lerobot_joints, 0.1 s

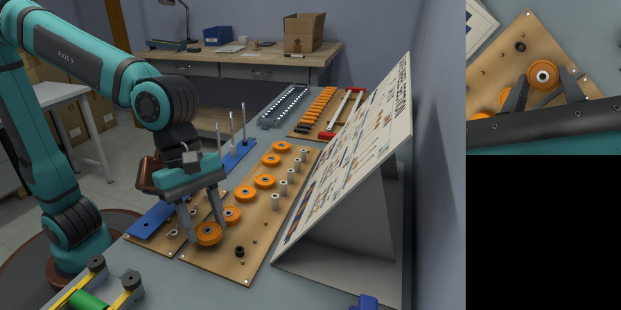R joints 5 -7 116 -12 51 -149, 637 -86 35, 33 -19 -93, -50 -87 0, 47. Camera 869 -404 397, -41 77 -49, 90 43 -6
{"j1.pos": 5.1, "j2.pos": -7.3, "j3.pos": 116.2, "j4.pos": -11.6, "j5.pos": 51.2, "j6.pos": -149.4, "grip.pos": 42}

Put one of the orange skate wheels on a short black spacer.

{"j1.pos": 0.3, "j2.pos": -9.4, "j3.pos": 113.8, "j4.pos": -12.9, "j5.pos": 56.6, "j6.pos": -145.1, "grip.pos": 34}
